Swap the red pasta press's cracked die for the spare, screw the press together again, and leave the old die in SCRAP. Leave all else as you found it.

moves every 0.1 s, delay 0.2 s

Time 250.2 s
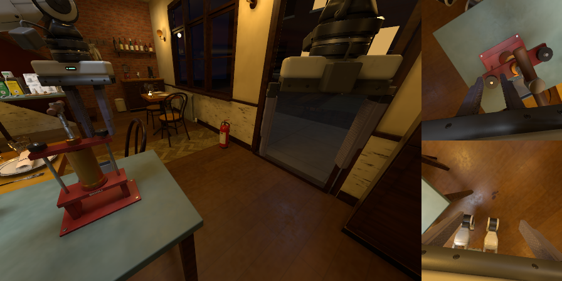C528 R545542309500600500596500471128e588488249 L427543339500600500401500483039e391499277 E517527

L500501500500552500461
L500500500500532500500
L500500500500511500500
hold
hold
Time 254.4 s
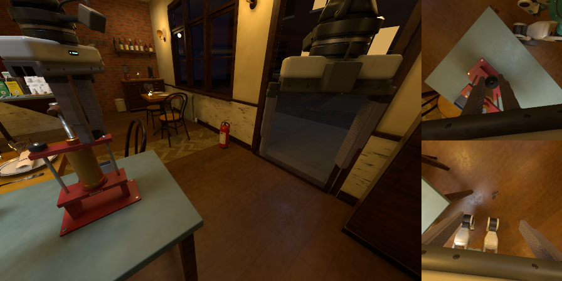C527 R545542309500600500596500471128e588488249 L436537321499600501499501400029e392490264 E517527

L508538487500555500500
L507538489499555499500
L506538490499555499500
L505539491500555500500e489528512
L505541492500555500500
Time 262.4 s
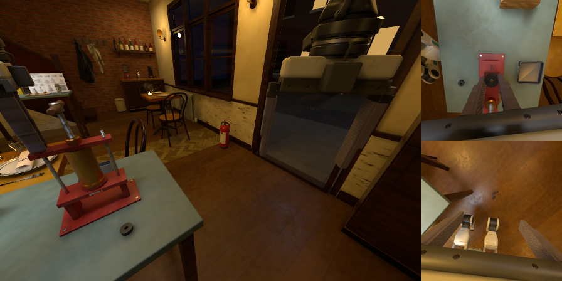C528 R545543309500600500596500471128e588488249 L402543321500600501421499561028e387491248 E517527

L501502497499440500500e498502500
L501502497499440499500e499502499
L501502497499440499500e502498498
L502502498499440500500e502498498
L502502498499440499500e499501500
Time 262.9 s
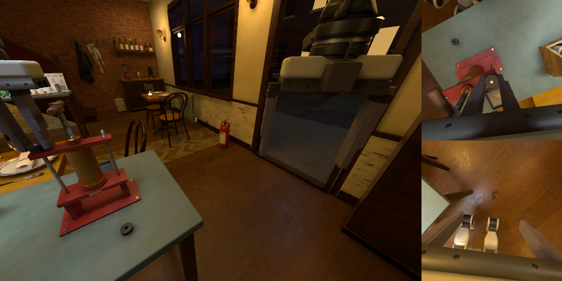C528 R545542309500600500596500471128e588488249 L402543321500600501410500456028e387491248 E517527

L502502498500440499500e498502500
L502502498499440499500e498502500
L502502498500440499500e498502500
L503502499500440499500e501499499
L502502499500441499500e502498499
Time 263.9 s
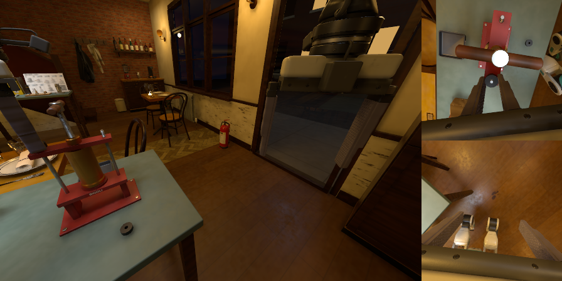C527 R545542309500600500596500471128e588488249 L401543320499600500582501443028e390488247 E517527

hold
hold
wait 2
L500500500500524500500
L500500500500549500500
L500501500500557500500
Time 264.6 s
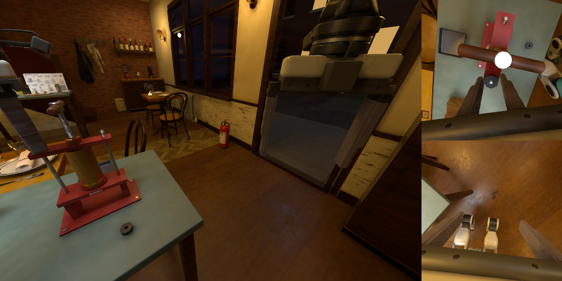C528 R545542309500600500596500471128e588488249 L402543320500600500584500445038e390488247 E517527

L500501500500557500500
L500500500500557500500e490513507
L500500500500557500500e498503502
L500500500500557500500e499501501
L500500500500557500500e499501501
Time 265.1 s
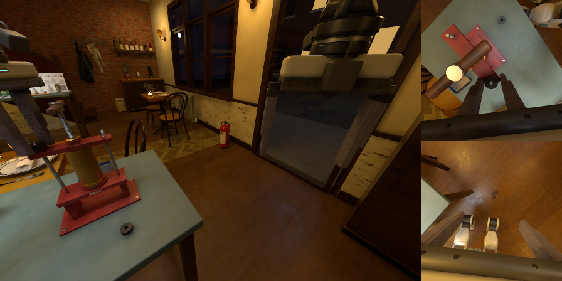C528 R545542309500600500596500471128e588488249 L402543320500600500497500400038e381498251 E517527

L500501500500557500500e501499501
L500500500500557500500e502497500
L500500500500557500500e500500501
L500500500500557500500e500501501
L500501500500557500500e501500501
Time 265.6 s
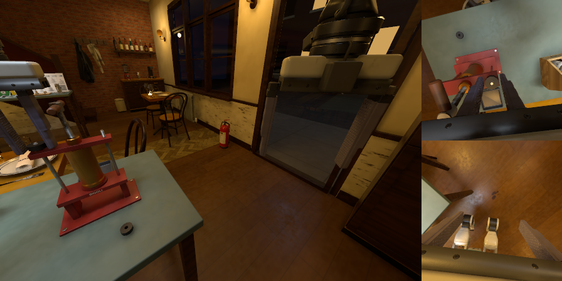C528 R545542309500600500596500471128e588488249 L402543320500600500410500457038e381498251 E517527

L500500500500557500500e502497499
L500500500500558500500e500500500
L500500500500558500500e499501501
L499500500500557500500e499500500
L500500500501557500500e501498498
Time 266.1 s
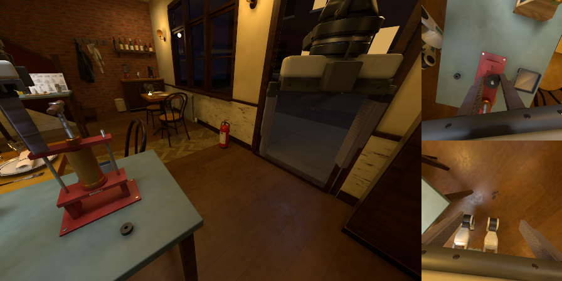C528 R545542309500600500596500471128e588488249 L402543320500600500420500560038e381498251 E517527

L500500500501557500500e500501499
L500500500500557500500e499501501
L500500500500557500500e500500501
L500500500500557500500e501498499
L500500500500557500500e500500500
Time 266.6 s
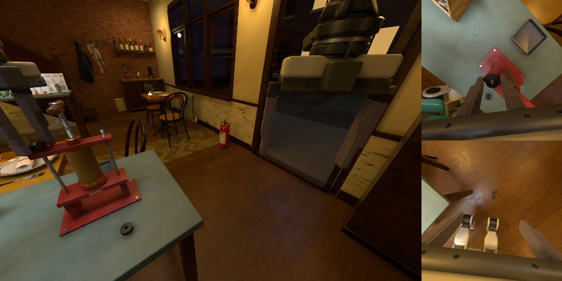C528 R545542309500600500596500471128e588488249 L402543320500600500517500599038e381498251 E517527

L500500500500558500500e499501500
L500500500500558499500e495508503
L500499500500553499462
L499500500500533500500
hold
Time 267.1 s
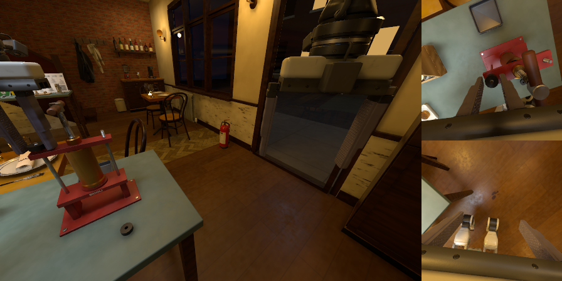C528 R545543309500600500596500471128e588488249 L402544320500600500592500540038e380499252 E517527

hold
L500500500
hold
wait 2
L500500500500476500500e505491494
L500500500500451500500
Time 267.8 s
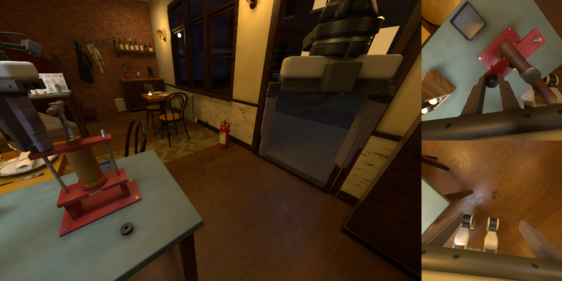C528 R545542309500600500596500471128e588488249 L402543320500600500600500501029e379502254 E517527

L500500500500443500500e513481489
L500500500500443500500
L500500500500443501500
L499500499500443501500e510488495
L499500499500443500500e503496498
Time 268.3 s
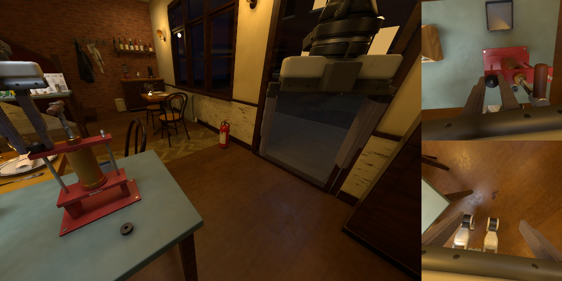C528 R545542309500600500596500471128e588488249 L402543320500600500568500573029e384495250 E517527

L499500499499442500500e501499500
L499500499499442500500e501499501
L499500499499443500500e500500501
L499500498499443500500e500500501
L499500498499443500500e500500501
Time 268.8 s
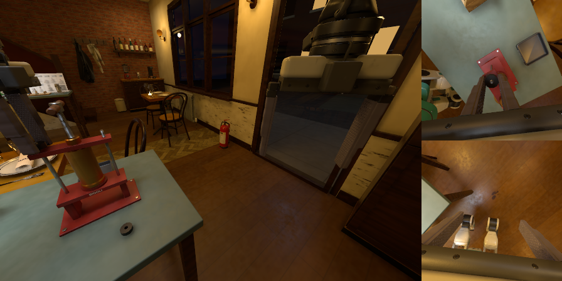C528 R545542309500600500596500471128e588488249 L402543321500600501466499594029e386491248 E517527

L499500498499442500500e500500501
L500500498499442500500e499501501
L500500498499443500500e499501501
L500500497499443499500e499501501
L500500497499443499500e499501501
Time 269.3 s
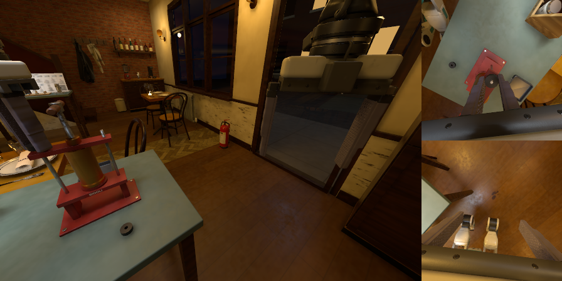C528 R545542309500600500596500471128e588488249 L402543321500600501403499524029e386491248 E517527

L500500498499443499500e499501501
L501500498499443499500e499501501
L501500498499442499500e499501500
L501500498500442499500e499502500
L501500498500443499500e499502500
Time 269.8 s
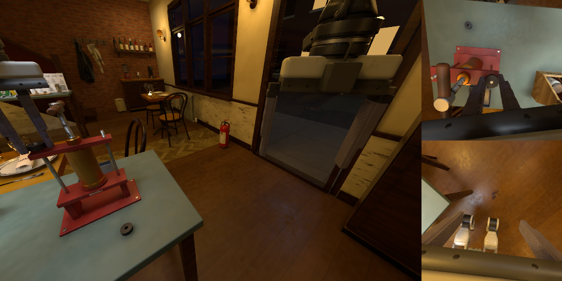C528 R545543309500600500596500471128e588488249 L401543321499600500443500418029e387491248 E517527

L501500498500443499500e500500500
L501500499500443500500e500500500
L501500499500443500500
L501500499500447499510e504495498
L501500499500467500500e499501501
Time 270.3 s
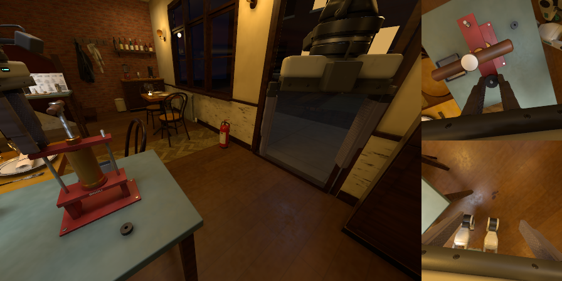C528 R545542309500600500596500471128e588488249 L401543320500600500538500407029e387491248 E517527

L501500499500489500500
hold
hold
hold
hold
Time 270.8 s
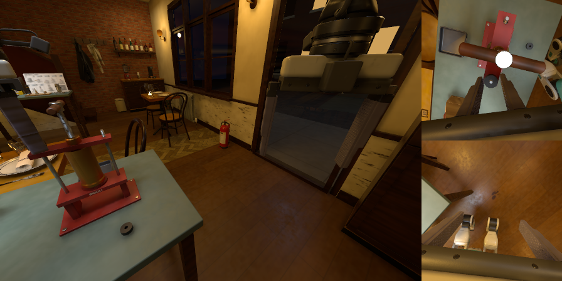C528 R545542309500600500596500471128e588488249 L402543320500600500585500447039e388490247 E517527

hold
L500500501500524500500
L500500501500549500500
L499500500500557500500
L499500500500557500500e490513507
L500500500500557500500e495506504
L500500500500558500500e498502502
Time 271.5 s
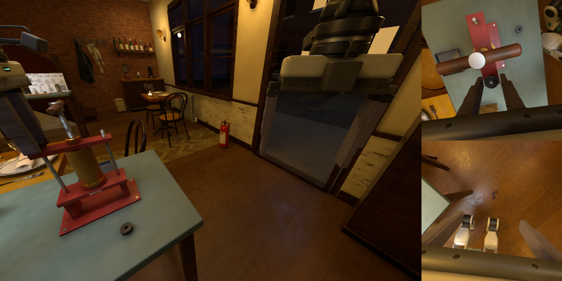C528 R545542309500600500596500471128e588488249 L402543320500600500541500409039e383496250 E517527

L500501500500558500500e500500501
L500500500500557500500e502498500
L501500500500557500500e501500501
L500500500500558500500e500500501
L500500500500558500500e500499501
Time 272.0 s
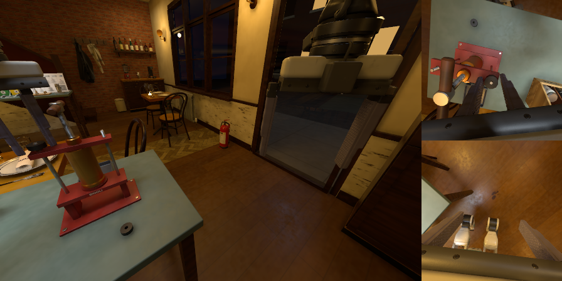C528 R545542309500600500596500471128e588488249 L402543320500600500437500422039e381498251 E517527

L500500500500558500500e501498500
L500500500500558500500e500501501
L500500500500557500500e500501500
L500500500500557500500e501498499
L500500500500558500500e501498499
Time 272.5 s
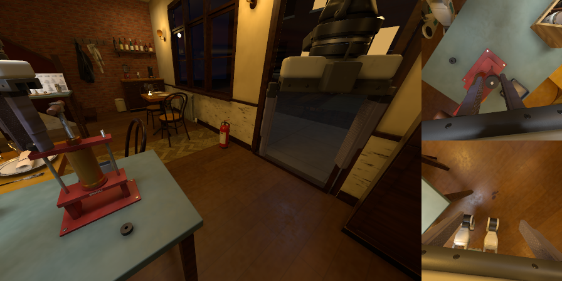C528 R545542309500600500596500471128e588488249 L402543320500600500402500521039e381498251 E517527

L500500500500558500500e499502500
L499500500501558500500e499502500
L500500500501558500500e500499498
L500499500500557500500e501498499
L500500500500557500500e499501501
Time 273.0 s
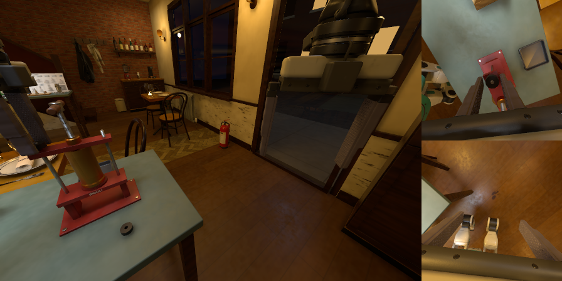C528 R545542309500600500596500471128e588488249 L402543320500600500475500597039e381498251 E517527

L500501500500558500500e499501501
L500500500500558500500e501499499
L500499500500558500500e497505502
L500500500500558500500
L500501500500553499462e490516509
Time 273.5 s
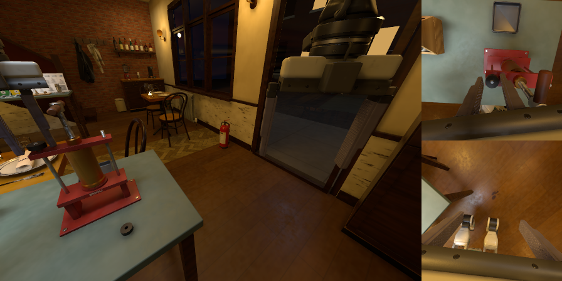C528 R545542309500600500596500471128e588488249 L402543320500600500575500566039e381498251 E517527

L500500500500533499500
hold
hold
L500500500500500500500
hold
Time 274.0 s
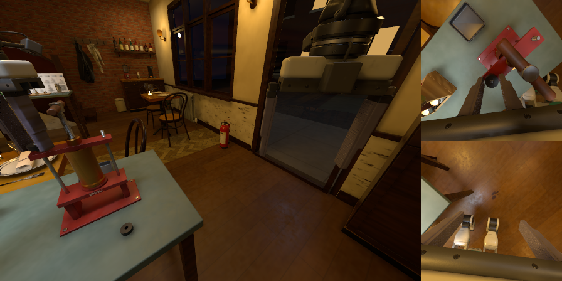C528 R545543309500600500596500471128e588488249 L402543320500600500600500499035e378504254 E517527

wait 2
L500500500500476500500
L500500500500451500500e515476487
L500500500500443501500
L499500500500442501500
L499500500499442500500
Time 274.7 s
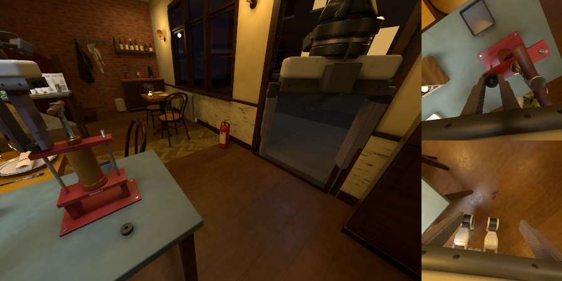C528 R545542309500600500596500471128e588488249 L402543320501600500594499534029e381499252 E517527

L499500500499443500500e509489497
L499500500499443501500e506494498
L499500500499442501500e503497500
L499500499499442500500e500500500
L499500499499443500500e499501501
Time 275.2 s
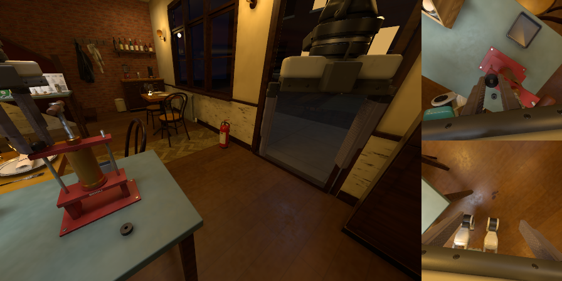C528 R545542309500600500596500471128e588488249 L402543320501600501523499597029e386492248 E517527

L499500499499443500500e499502502
L499500498499442500500e501499501
L499500498498442500500e502498501
L499500498498442500500e500500501
L500500498499443499500e499501501
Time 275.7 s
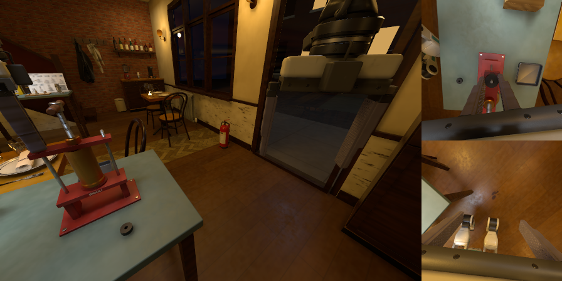C528 R545542309500600500596500471128e588488249 L402543321500600501424499565029e386491248 E517527

L500500498499443499500e498502501
L500500497499442499500e497503502
L500500498499442499500e499501500
L501500498499443499500e501499500
L501500498499443499500e500501500
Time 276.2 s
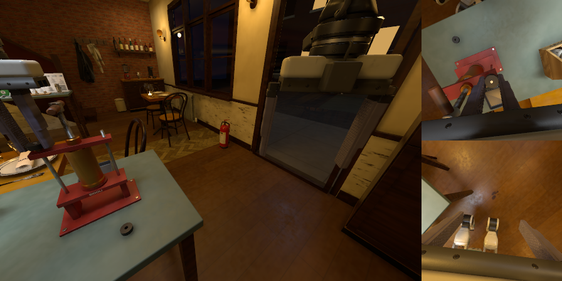C528 R545542309500600500596500471128e588488248 L401543321499600501413500451029e386491248 E517527

L501500498500443499500e498502500
L501500498500442499500e497503500
L501500499500442499500e499501500
L501500499500443500500e502497499
L501500499500443500500e502498499
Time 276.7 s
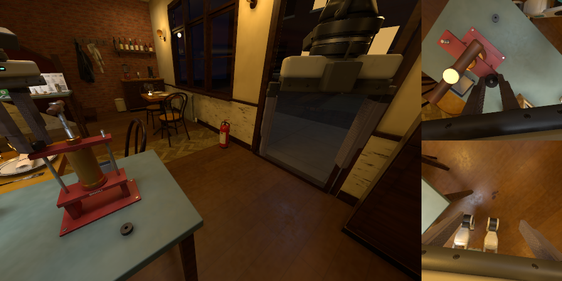C528 R545542309500600500596500471128e588488249 L401543320499600500493500400029e387491248 E517527

L501500500500446500510
L501500500500467500500
L501500500500489500500
hold
hold
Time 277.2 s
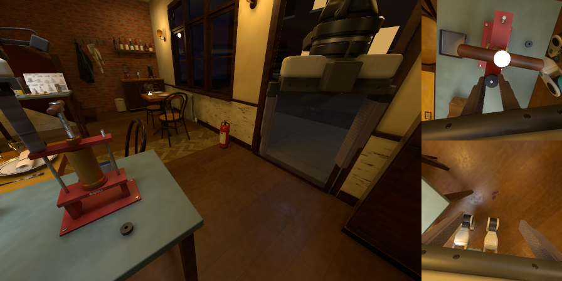C527 R545542309500600500596500471128e588488249 L401543320500600500583500445029e389488247 E517527

hold
hold
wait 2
L500500500500524500500
L500500500500549500500
L499501500500557499500
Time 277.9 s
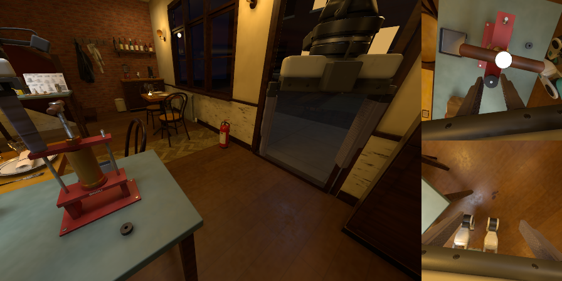C528 R545542309500600500596500471128e588488249 L402543320500600500584500446039e390488247 E517527

L500500500500557499500
L500500500500557500500e492510505
L500500500500557500500e499501501
L500500500500557500500e499501501
L500500500500557500500e499501501
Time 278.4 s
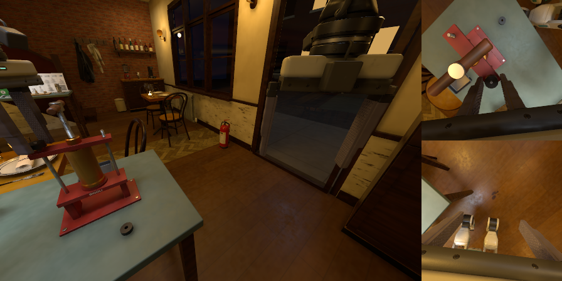C528 R545542309500600500596500471128e588488249 L402543320500600500497500400039e382498251 E517527

L500501500500557500500e501499499
L500500500500557500500e502498499
L500500500500557500500e499501500
L500500500500557500500e499501500
L500500500500558500500e501499499
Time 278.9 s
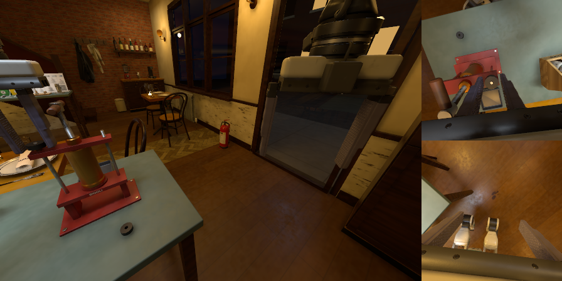C528 R545542309500600500596500471128e588488249 L402543320500600500410500456039e382498251 E517527

L500500500500558500500e501499499
L500500500500557500500e499502500
L500500500500557500500e499501500
L500500500500557500500e501498498
L500500500500557500500e501498498
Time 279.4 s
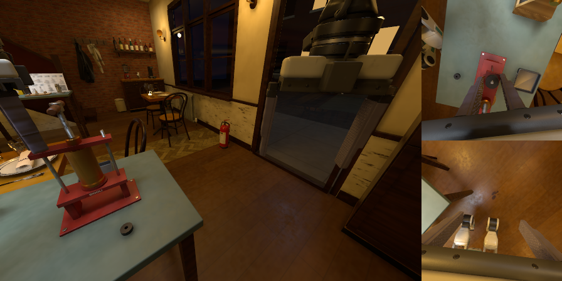C528 R545542309500600500596500471128e588488249 L402543320500600500420500560039e381498252 E517527

L500500500501558499500e498502500
L500500500500558499500e499502500
L500500500500557500500e501499499
L500500500501557500500e501498499
L500500500501557500500e499502500
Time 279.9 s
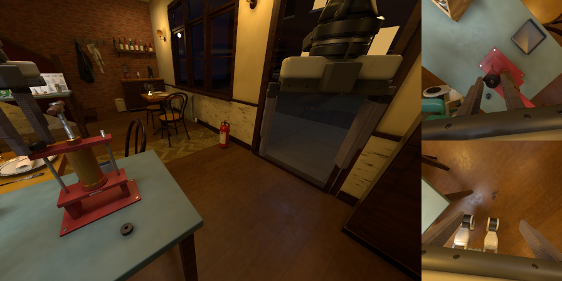C528 R545542309500600500596500471128e588488249 L402543320501600500517500599039e381498252 E517527

L500500500500557500500e499502501
L500500500500557500500e495507504
L500500500500554500461
L500500500500533500500
L500500500500511500500
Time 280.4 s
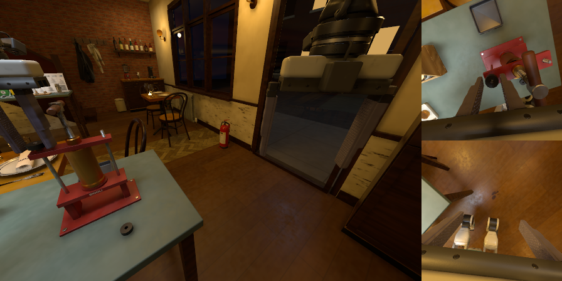C528 R545542309500600500596500471128e588488249 L402543320500600500591500541039e380499252 E517527

hold
hold
hold
L500500500500475500500e506491494
L500500500500451500500
L500500500500443500500e512481489
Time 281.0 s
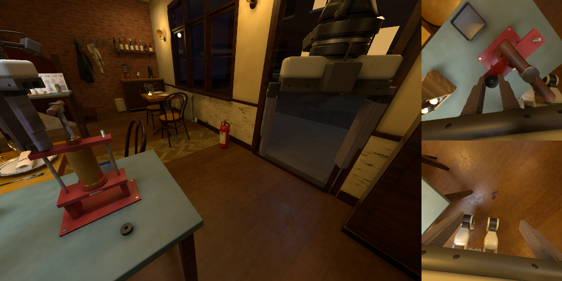C528 R545543309500600500596500471128e588488249 L402543320500600500600500501029e379502254 E517527

L500500500500443500500
L499500499500443500500
L499500499500443500500e511488494
L499500499499442500500e506494498
L499500499499442500500e501499500
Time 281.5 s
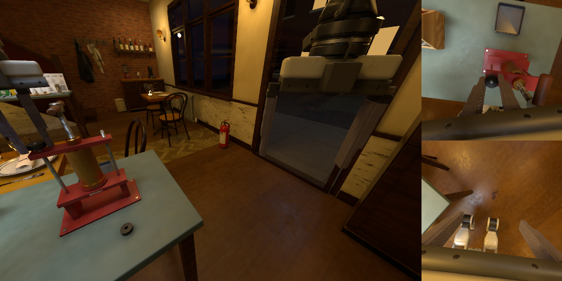C528 R545543309500600500596500471128e588488249 L402543320500600500551500586029e385493249 E517527

L499500499499443500500e499501501
L499500499499443500500e499501501
L499500498499443500500e501499500
L499500498499443500500e501499500
L499500498499442500500e499501501
